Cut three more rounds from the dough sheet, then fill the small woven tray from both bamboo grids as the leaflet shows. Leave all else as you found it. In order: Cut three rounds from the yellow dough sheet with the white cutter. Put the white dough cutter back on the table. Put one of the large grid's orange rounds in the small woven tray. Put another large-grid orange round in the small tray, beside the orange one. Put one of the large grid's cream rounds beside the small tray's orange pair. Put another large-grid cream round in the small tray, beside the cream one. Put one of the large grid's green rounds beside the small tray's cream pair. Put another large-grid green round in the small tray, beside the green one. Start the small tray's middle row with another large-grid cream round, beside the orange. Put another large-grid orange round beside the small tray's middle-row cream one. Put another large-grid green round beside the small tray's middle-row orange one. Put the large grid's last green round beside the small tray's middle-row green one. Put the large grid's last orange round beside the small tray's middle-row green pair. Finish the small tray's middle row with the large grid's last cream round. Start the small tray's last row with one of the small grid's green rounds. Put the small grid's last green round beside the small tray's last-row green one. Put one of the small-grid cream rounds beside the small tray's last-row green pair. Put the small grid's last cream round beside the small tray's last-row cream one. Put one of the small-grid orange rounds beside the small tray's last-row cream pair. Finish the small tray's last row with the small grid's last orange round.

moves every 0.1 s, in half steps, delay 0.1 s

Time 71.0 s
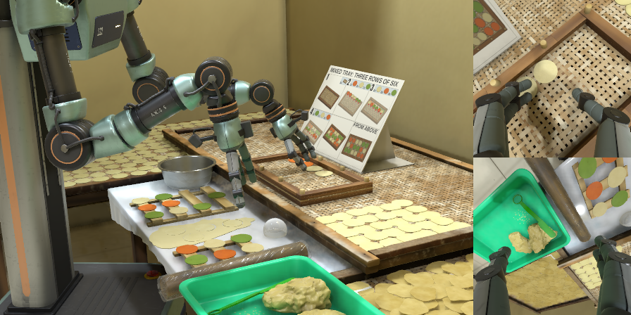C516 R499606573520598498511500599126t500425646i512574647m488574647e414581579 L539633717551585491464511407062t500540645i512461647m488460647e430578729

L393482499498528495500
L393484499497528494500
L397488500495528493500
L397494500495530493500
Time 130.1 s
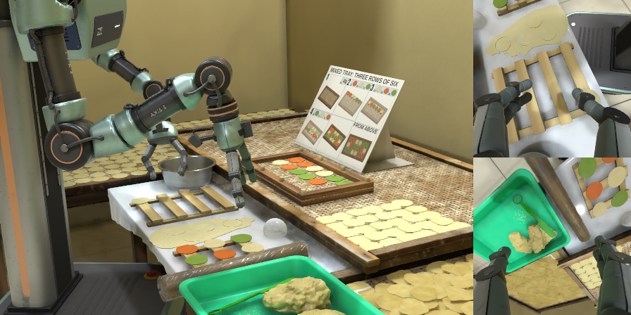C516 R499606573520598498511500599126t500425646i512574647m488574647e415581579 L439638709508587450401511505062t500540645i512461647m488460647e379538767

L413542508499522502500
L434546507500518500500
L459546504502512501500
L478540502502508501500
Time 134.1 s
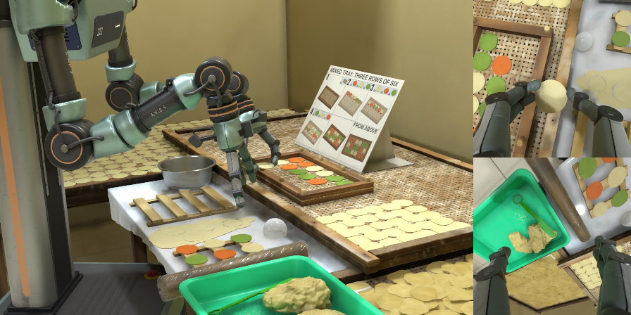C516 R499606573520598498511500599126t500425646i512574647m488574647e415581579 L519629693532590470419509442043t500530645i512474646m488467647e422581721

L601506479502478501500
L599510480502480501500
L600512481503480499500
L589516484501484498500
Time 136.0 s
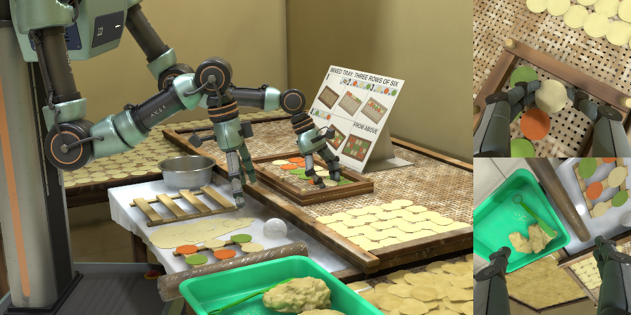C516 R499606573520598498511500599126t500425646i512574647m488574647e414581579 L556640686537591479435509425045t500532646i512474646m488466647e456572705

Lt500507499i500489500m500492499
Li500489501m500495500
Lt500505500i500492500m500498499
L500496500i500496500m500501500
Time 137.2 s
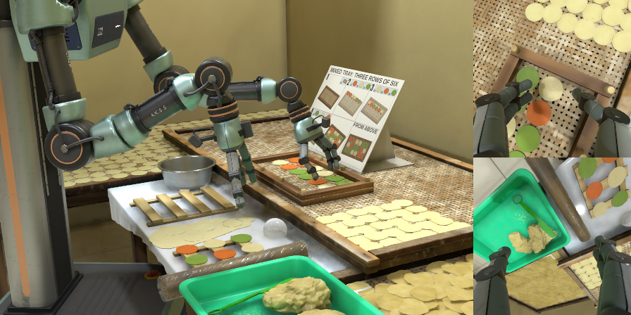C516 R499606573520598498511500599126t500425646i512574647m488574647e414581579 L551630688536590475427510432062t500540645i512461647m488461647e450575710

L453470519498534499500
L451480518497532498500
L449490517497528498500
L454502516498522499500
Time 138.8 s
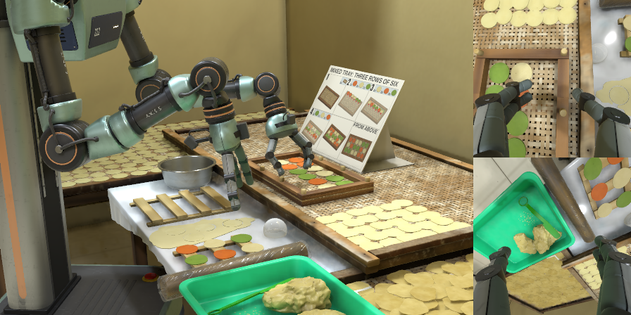C516 R494606563520598497514500599126t500425646i512574647m488574647e410581571 L532630683525589461408510462062t500540645i512461647m488461647e438578713

B485447474
B484442472
B484442472
B484444473
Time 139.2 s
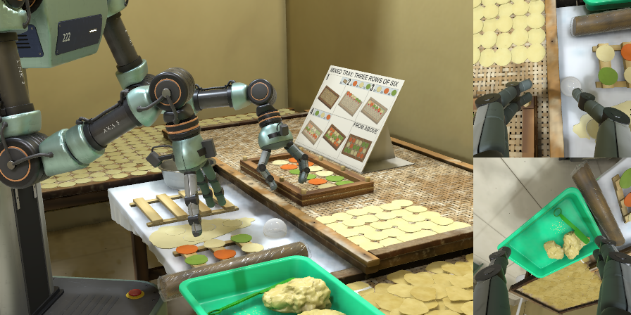C516 R477606532520598496522500598126t500425646i512574647m488574647e394581547 L524630648522589460405510470062t500540645i512461647m488461647e433578686

B486451475
B489460480
B493473487
B496486493
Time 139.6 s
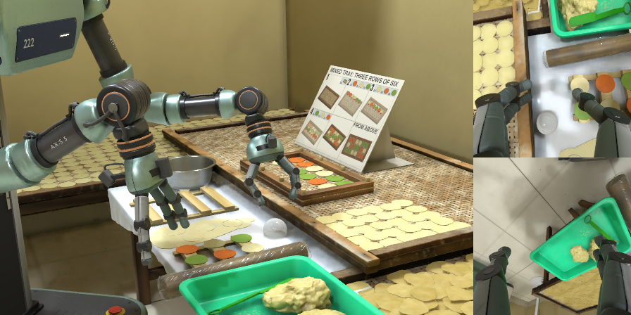C516 R462606509520598495527499596126t500425646i512574647m488574647e380581530 L517630623520589459404510476062t500540645i512461647m488461647e428578667

hold
hold
hold
hold
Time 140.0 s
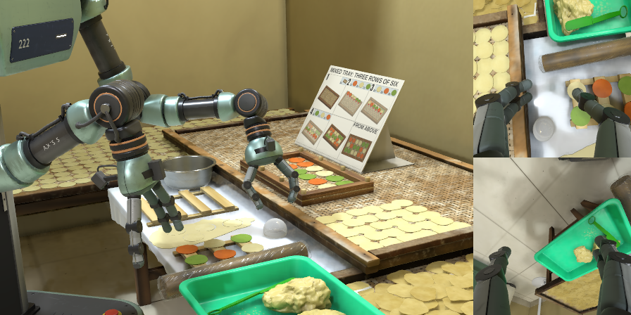C516 R462606509519598494528500596126t500425646i512574647m488574647e380581529 L517630623520589458403510476062t500540645i512461647m488461647e428578666

hold
hold
hold
L491492504
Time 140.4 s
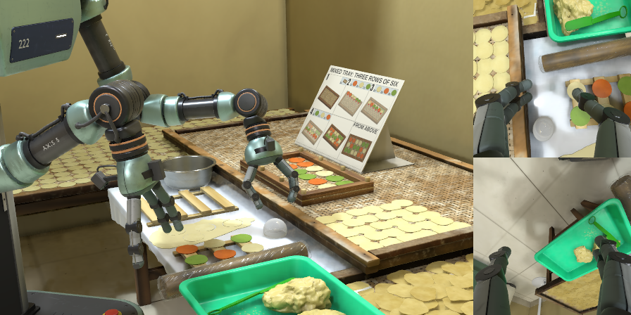C516 R462606509519598494528500596126t500425646i512574647m488574647e380581529 L517630622520589458403510476062t500540645i512461647m488461647e428578666

L482488508
L465494517500508500500
L452508524498516499500
L446522527497524498500
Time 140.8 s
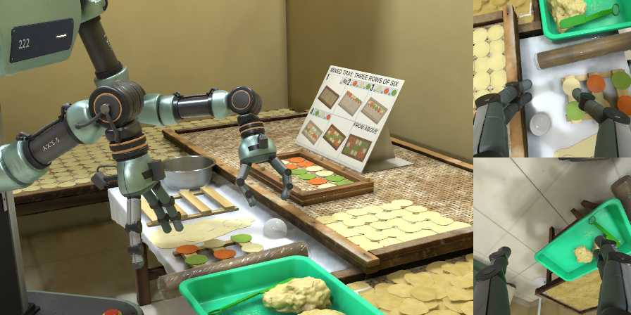C516 R462606509519598495528500596126t500425646i512574647m488574647e380581529 L510630626518589457402510481062t500540645i512461647m488461647e423578672

L449532526497530498500
L452540524497534501500
L460546519497534501500
L469550515496530500500
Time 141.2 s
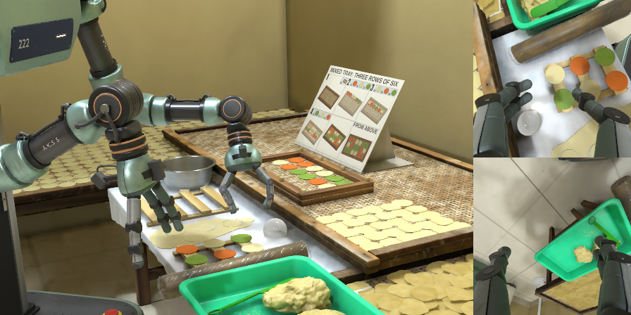C516 R462606509519598494528500596126t500425646i512574647m488574647e380581529 L500638630507587452401510505062t500540645i512461647m488461647e419577677

L477554512496526500500
L483552509498518499500
L489544503500510500500
L495530502500506500500
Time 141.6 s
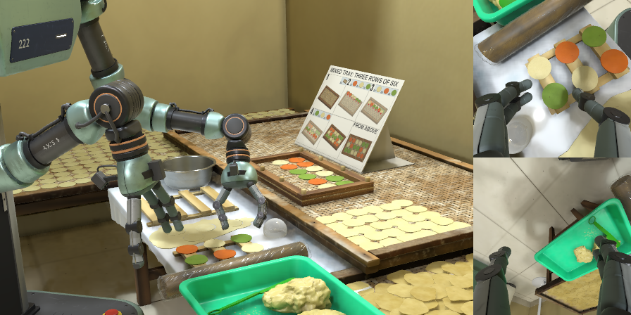C516 R462606509519598494528500596126t500425646i512574647m488574647e380581529 L496649632500586450402511518062t500540645i512461647m488461647e420578676

L497518501
L499508502
hold
hold
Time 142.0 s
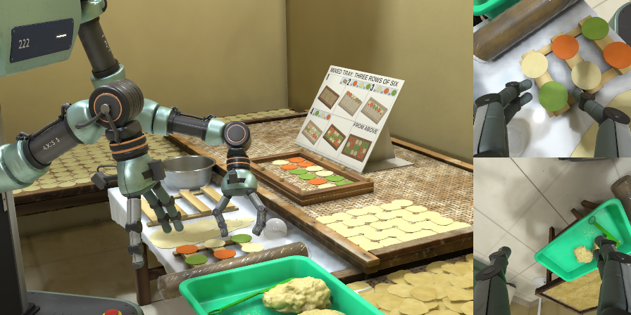C516 R462606509519598494528500596126t500425646i512574647m488574647e380581529 L496652632499586450403511520062t500540645i512461647m488461647e421578675

hold
L498512499t500492500i500508500m500508500
L499522502t500498500i500502500m500502500
L500516500t500494500i500504500m500504500
L500504500t500495500i500505500m500505500
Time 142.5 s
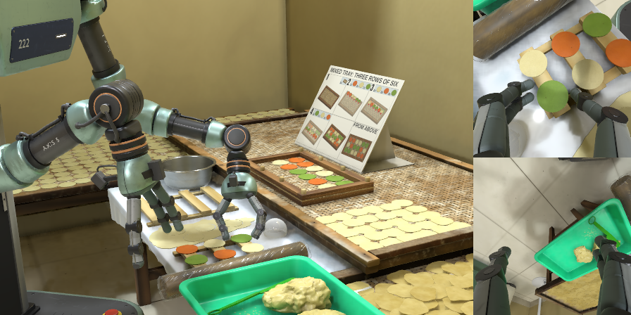C516 R462606509519598494528500596126t500425646i512574647m488574647e380581529 L496655633499586450403511520054t500536645i512465647m488464647e422578674

Lt500495500
Lt500495500i500505500m500505500
Lt500498500i500501500m500501500
L498496499t500495499i500502499m500504499
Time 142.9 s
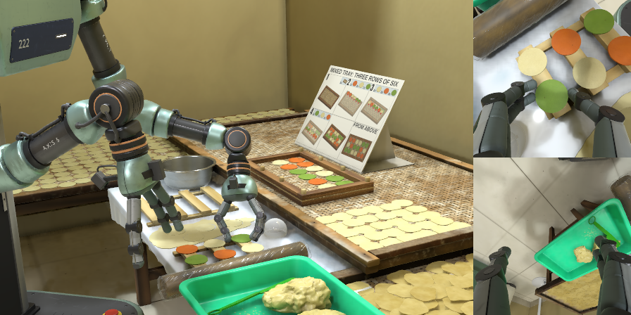C516 R462606509519598494528500596126t500425646i512574647m488574647e380581529 L496656633499586450403511520047t500532646i512470647m488467647e422578674

L498486499t500494499i500503499m500506499
L499472502500498500500
L500452512500494500500t500493499i500503500m500508499
L501438526500488500500i500503500
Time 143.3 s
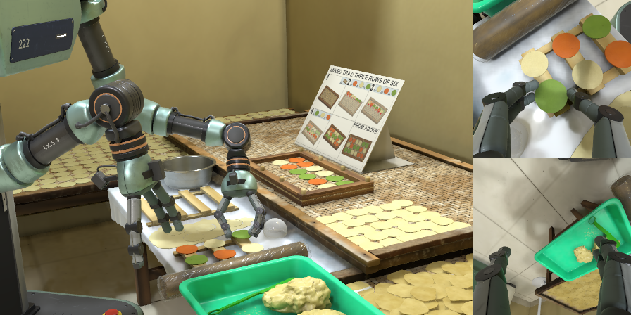C516 R462606509519598494528500596126t500425646i512574647m488574647e380581529 L496650633500587450402511518044t500531645i512472646m488467647e420577676

L507436550500482500500
L511440570500476500500m500509499
L514448586500472500500
L514456593500468500500
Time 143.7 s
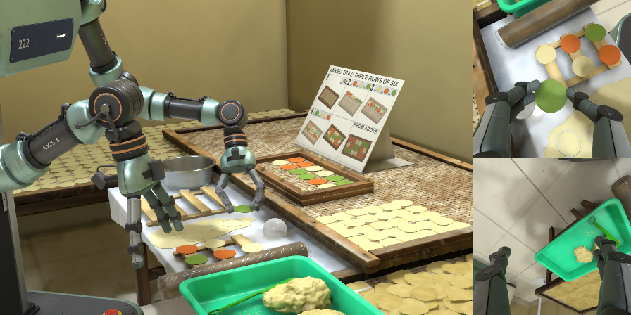C516 R462606509519598494528500596126t500425646i512574647m488574647e380581529 L498638648509587451401511501042t500530645i512475646m488466647e417571693

L514466593498466499500
L513472595498464499500
L514476593500464500500
L513480587500464500500
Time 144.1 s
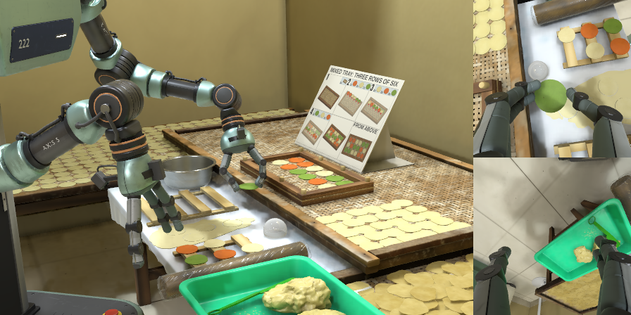C516 R462606509519598494528500596126t500425646i512574647m488574647e380581529 L502631668521587455404511475042t500530645i512475646m488466647e415558711

L512482585500464500500
L511484586500464500500
L512486585501464498500
L513488583501464498500
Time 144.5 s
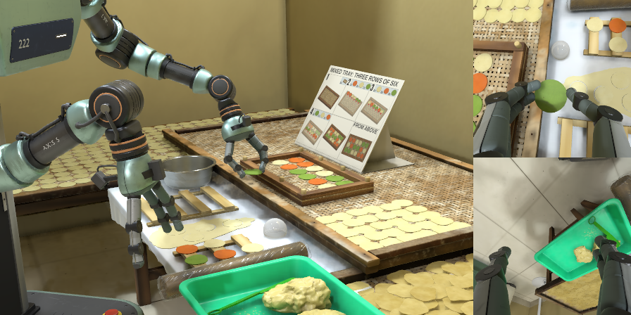C516 R462606509519598494528500596126t500425646i512574647m488574647e380581529 L505628687533587462414511450042t500530645i512475646m488466647e415545722

L514490586500464500500
L513492587500464500500
L514492590501464498500
L514494593501464498500
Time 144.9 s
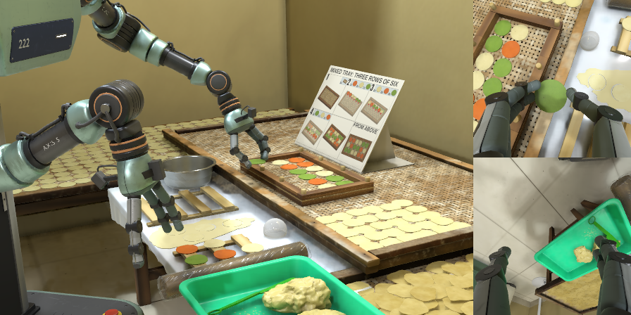C516 R462606509519598494528500596126t500425646i512574647m488574647e380581529 L509627706542587472431511429042t500530645i512475646m488466647e416535727

L514496593500464500500
L514500597500464500500
L515506600500466500500
L516512598501470498500
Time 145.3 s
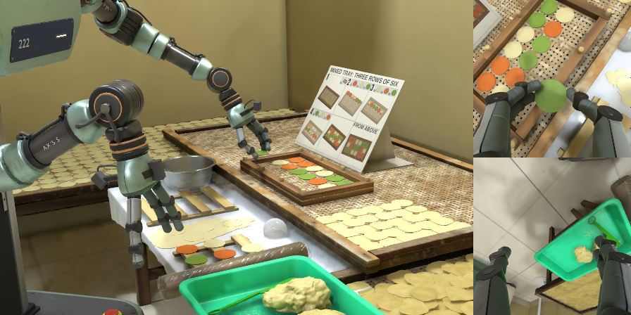C516 R462606509519598494528500596126t500425646i512574647m488574647e380581529 L512628727547587484451510413042t500530645i512475646m488466647e418534727

L515520588503476499500
L511528575503480499500
L507536550502486501500
L503540527500490500500
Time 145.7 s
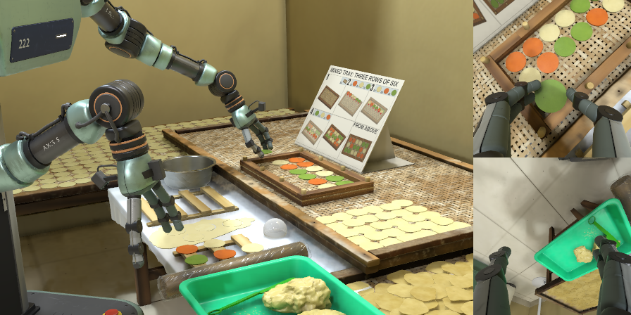C516 R462606509519598494528500596126t500425646i512574647m488574647e380581529 L515634744549587491465510407042t500530645i512475646m488466647e422544721

L501532510
L499520502
L498508499
L498502499
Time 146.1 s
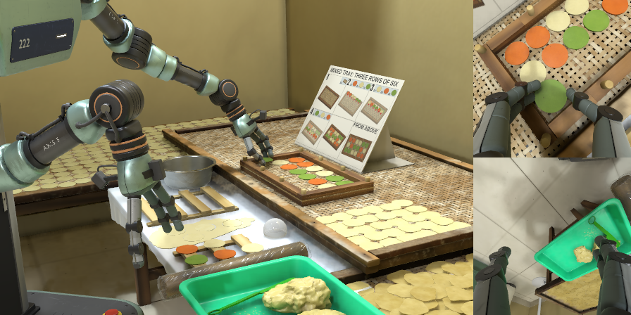C516 R462606509519598494528500596126t500425646i512574647m488574647e380581529 L515639745549587492467510406042t500530645i512475646m488466647e426549717

hold
hold
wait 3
L497496501
hold
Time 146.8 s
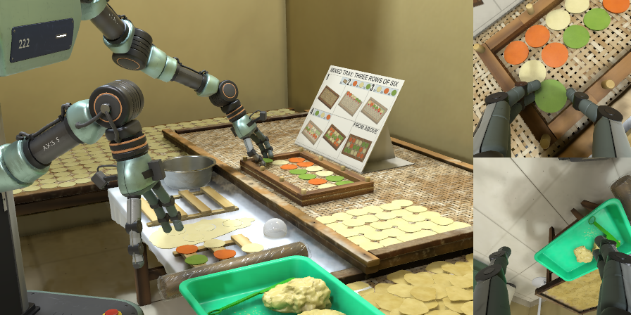C516 R462606509519598494528500596126t500425646i512574647m488574647e380581529 L515640745549587492467510406042t500530645i512475646m488466647e426549716

L498494499
hold
hold
Lt500496499m500507498
Lt500499500m500502500
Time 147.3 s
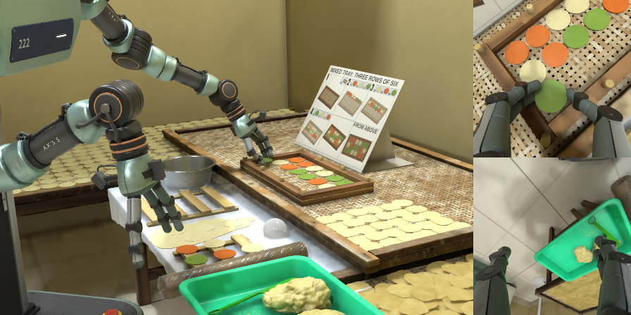C516 R462606509519598494528500596126t500425646i512574647m488574647e380581529 L515639745549587492467510406042t500530645i512475646m488466647e425549717

Lt500501500i500499500m500499500
Lt500502500i500497500m500498500
Lt500503500i500496500m500497500
Lt500504500i500495500m500495500
